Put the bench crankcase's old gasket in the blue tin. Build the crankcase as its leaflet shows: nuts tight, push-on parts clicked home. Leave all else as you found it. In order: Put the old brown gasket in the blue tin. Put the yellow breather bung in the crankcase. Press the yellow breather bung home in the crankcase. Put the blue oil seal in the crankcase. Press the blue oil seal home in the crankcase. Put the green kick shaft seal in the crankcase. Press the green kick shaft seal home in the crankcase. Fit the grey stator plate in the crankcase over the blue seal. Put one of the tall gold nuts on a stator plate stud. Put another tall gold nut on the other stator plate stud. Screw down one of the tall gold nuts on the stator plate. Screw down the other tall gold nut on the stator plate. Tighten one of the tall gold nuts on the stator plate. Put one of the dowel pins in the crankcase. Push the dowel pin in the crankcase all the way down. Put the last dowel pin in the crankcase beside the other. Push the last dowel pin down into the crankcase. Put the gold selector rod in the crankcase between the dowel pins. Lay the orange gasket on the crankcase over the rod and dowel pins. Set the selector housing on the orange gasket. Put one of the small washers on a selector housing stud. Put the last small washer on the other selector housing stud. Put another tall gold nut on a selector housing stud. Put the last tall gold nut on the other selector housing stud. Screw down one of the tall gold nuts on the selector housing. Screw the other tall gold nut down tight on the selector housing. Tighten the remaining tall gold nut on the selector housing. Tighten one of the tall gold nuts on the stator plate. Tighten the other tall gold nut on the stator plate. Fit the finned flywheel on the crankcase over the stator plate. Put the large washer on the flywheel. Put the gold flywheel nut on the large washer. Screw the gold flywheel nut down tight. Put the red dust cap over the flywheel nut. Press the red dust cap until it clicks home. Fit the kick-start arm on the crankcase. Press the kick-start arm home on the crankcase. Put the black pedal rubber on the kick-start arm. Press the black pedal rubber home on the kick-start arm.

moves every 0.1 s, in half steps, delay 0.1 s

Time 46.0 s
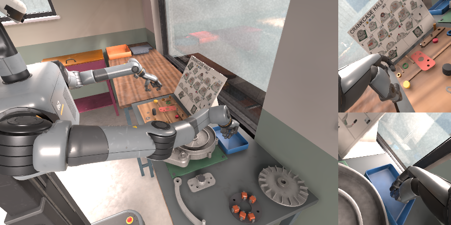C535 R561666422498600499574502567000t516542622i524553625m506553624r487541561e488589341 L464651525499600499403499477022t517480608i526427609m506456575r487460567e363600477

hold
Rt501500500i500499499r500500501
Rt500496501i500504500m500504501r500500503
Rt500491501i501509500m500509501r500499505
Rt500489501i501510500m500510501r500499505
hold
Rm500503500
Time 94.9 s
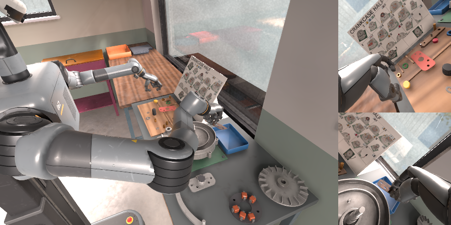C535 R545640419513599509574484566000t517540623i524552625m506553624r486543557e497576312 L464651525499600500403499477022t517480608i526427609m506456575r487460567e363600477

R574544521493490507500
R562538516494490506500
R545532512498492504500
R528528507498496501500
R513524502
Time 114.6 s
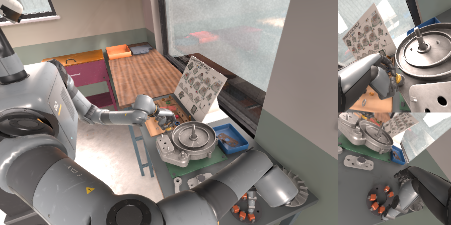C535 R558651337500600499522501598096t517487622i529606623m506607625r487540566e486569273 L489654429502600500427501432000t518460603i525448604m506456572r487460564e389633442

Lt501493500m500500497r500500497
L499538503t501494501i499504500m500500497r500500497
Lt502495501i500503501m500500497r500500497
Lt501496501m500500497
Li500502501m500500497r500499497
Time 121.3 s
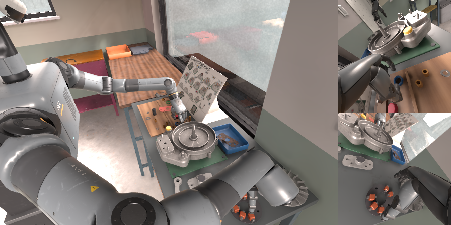C535 R559652338500600499522501598096t517487622i529606623m506607625r487540566e486569273 L502671461494600497442500582023t517481608i526426609m506456575r487460567e407608470

hold
hold
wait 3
L499508503
L500516504501498502500
L500518504
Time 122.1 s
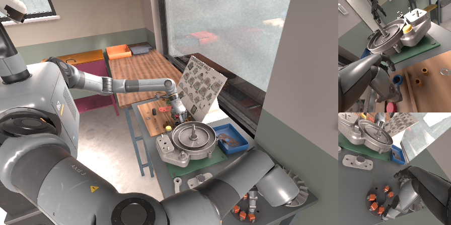C535 R559652338500600499522501598096t517487622i529606623m506607625r487540566e486569273 L501673462494600497442499581023t517481608i526426609m506456575r487460567e407609470

L501514502
L500510500
L500506500
L500504500
hold
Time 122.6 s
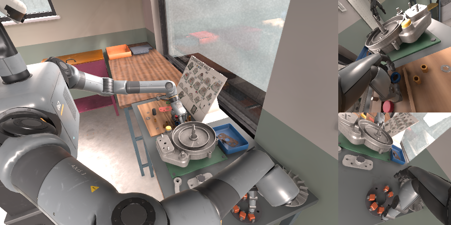C535 R559652338500600499522501598096t517487622i529606623m506607625r487540566e486569273 L502675462494600497442499581023t517481608i526426609m506456575r487460567e408609469

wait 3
Lt500495500i500505500
hold
Li500505500
Li500504500
Lt500499500
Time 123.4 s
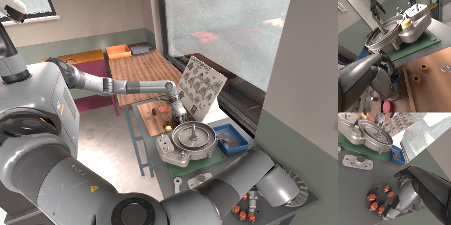C535 R559652338500600499522501598096t517487622i529606623m506607625r487540566e486569273 L502675462494600497442499581016t517477608i526431609m506456575r487460567e408609469

Lt500499500
Lt500502500
Lt500500499i500502499m500500498r500500499
Lm500500497r500500497
Lt500498499i500503499
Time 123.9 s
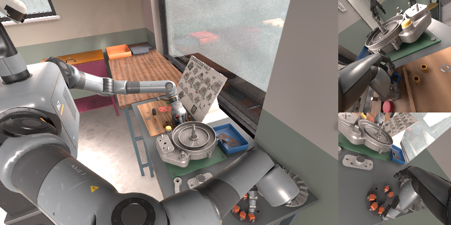C535 R559652338500600499522501598096t517487622i529606623m506607625r487540566e486569273 L502675462494600497442499581015t517477607i526434609m506456574r487460566e408609469

Lm500500497r500500497
Lt500499500r500499498
Lt500499500m500500498
Li500502500
hold
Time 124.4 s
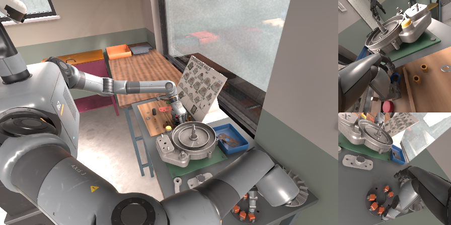C535 R559652338500600499522501598096t517487622i529606623m506607625r487540566e486569273 L502675462494600497442499581013t517475607i526435609m506456570r487459563e408609469

Lt500499500
hold
hold
hold
L500492500m500500501
L500486500r500500501
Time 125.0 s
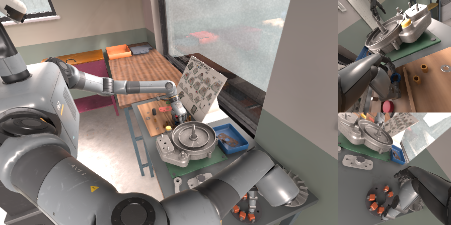C535 R559652338500600499522501598096t517487622i529606623m506607625r487540566e486569273 L502675462494600497442499581013t517475608i526435609m506456570r487459562e408609469

L500482500m500500502
L499482498i500501500r500500502
L497476499t500500499
L498468501m500500501
L500454500
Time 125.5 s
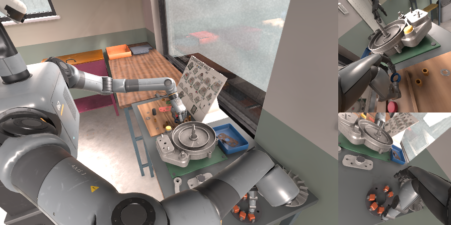C535 R559652338500600499522501598096t517487622i529606623m506607625r487540566e486569273 L501668462494600497442498581013t517475607i526435609m506456572r487459564e407608471

L501440497m500500501
L504430488500498500500i500502499
L510432475500494500500t500499500
L518444454498488501500m500500499r500500499e504488507
L527458434498484501500i500502499m500500498
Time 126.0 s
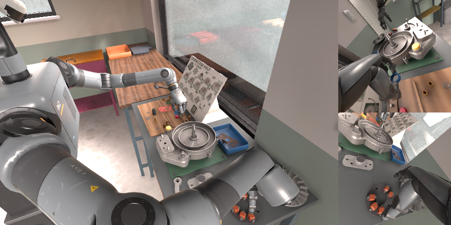C535 R559652338500600499522501598096t517487622i529606623m506607625r487540566e486569273 L504652456494600497438499578013t517475607i526435609m506456573r487459564e406604474

L535464420500482500500
L537462411500480500500
L537460411500478500500
L534462411500478500500i500501500
L534462414499480498500m500500501
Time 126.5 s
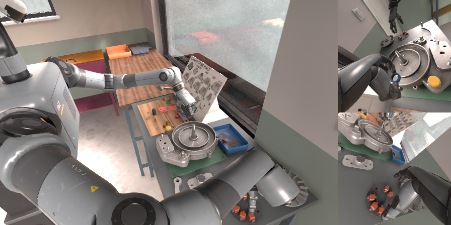C535 R559652338500600499522501598096t517487622i529606623m506607625r487540566e486569273 L514641433494600496424498565013t517475607i526435609m506456571r487459564e413605470

L532466422499482498500t501500500r500500501
L526472435500484500500
L521480450500488500500m500500501
L514494466500492500500
L507508481499494498500m500500501
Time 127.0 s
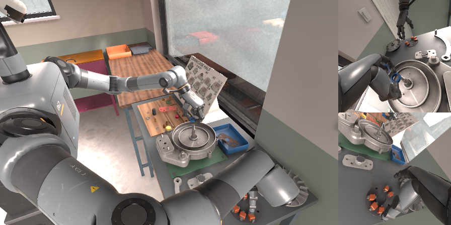C535 R559652338500600499522501598096t517487622i529606623m506607625r487540566e486569273 L521635416495600495416498554013t518475608i526435609m506456572r487459564e422606464

L502514492r500501501
L499512498t499500500
hold
L500502500
hold
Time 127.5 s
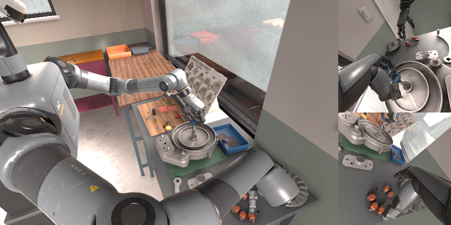C535 R559652338500600499522501598096t517487622i529606623m506607625r487540566e486569273 L521637415496600494415499553014t517476608i526435609m506456573r487460565e422607463

hold
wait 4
L500504500500500504500
L500510500500500507500
L502512499
L502512499
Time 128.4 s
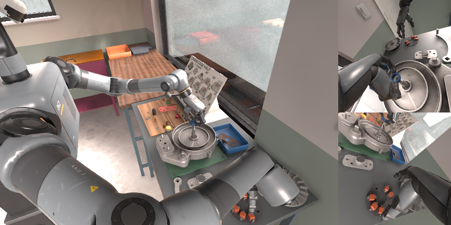C535 R559652338500600499522501598096t517487622i529606623m506607625r487540566e486569273 L521639415492600494415496553014t517476608i526435609m506456573r487460565e423607462

L500516500
L498520501
L498526501
L498530501
L500530500
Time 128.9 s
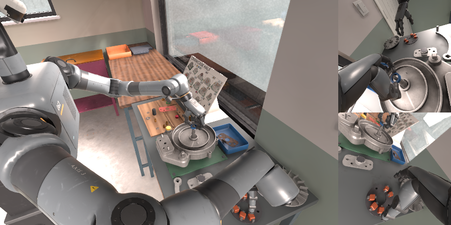C535 R559652338500600499522501598096t517487622i529606623m506607625r487540566e486569273 L521645415492600494415497553014t517476608i526435609m506456573r487460565e422609462

L500530500
L500524500
L499518498
hold
L500502500
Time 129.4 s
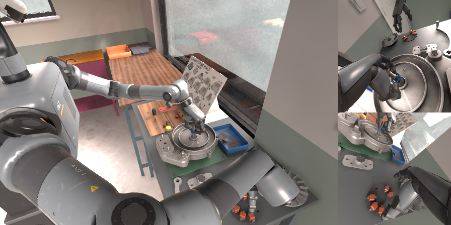C535 R559652338500600499522501598096t517487622i529606623m506607625r487540566e486569273 L521651415492600494415497553014t517476608i526435609m506456573r487460565e421611460

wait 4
Li500501500
Li500501500
Lt500501500i500499500
Lt500502500i500498500
Lt500503500i500497500
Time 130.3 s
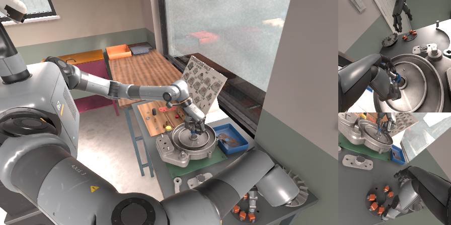C535 R559652338500600499522501598096t517487622i529606623m506607625r487540566e486569273 L521651415492600494415497553015t517477608i526434610m506456573r487460565e421610460

Lt500504500i500497500
Lt500502500i500496500
Lt501500500m500500501r500500501
Li500499499
Li500500499m500500502
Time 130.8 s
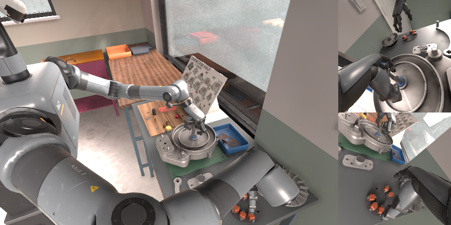C535 R559652338500600499522501598096t517487622i529606623m506607625r487540566e486569273 L521651415492600494415497553020t517479608i526429609m506456574r487460566e421610460

Lt500499500m500500501
hold
L498498501
L498492501
L500488500
L500486500
L500490500
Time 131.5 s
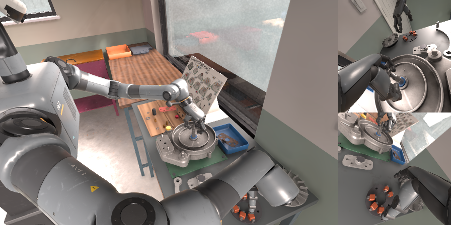C535 R559652338500600499522501598096t517487622i529606623m506607625r487540566e486569273 L521649415493600494415497553019t517478608i526429609m506456575r487460566e421610461

hold
L499498498
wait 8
Lt500496499i500504500
Lt500495499i500505500
Lt500496500
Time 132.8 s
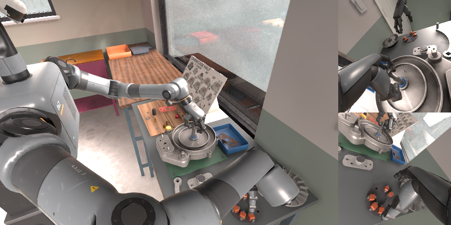C535 R559652338500600499522501598096t517487622i529606623m506607625r487540566e486569273 L521648415492600494415497553017t517477608i526431609m506456575r487460566e421610461

Lt500497500i500505500
hold
Lt500498500
Lt500498500
Lt500498500
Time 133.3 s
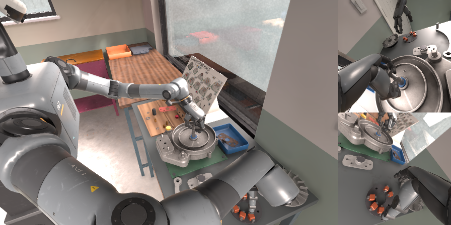C535 R559652338500600499522501598096t517487622i529606623m506607625r487540566e486569273 L521648415492600494415497553008t517471608i525437609m506456575r487460566e421610461

Lt500500499i500502499
Lt500501500i500501500
Lt500501500
Lt500497499i500502499m500500498r500500499
Lt500498500i500499500m500500501r500500501
Lm500500501
L500502500m500500501r500500501
L500508500
L498514501
L498516501501502497500
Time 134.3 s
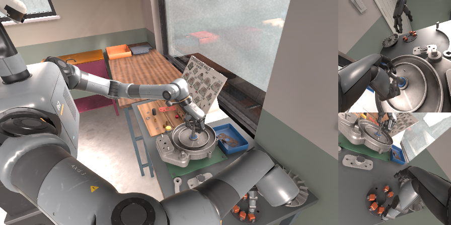C535 R559652338500600499522501598096t517487622i529606623m506607625r487540566e486569273 L521650415492600494415497553007t517470607i525437608m506456575r487460567e421610461

L500516500
L500516500
L498518501
L498518501501500497500
L498518501
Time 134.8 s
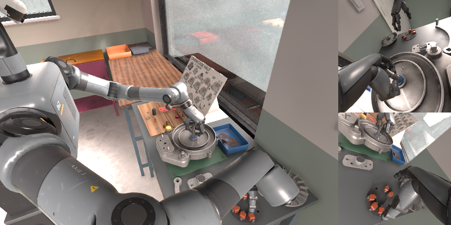C535 R559652338500600499522501598096t517487622i529606623m506607625r487540566e486569273 L521654415494600495416498554007t517470607i525437609m506456575r487460567e419612460

L498516501
L500514500
hold
hold
hold
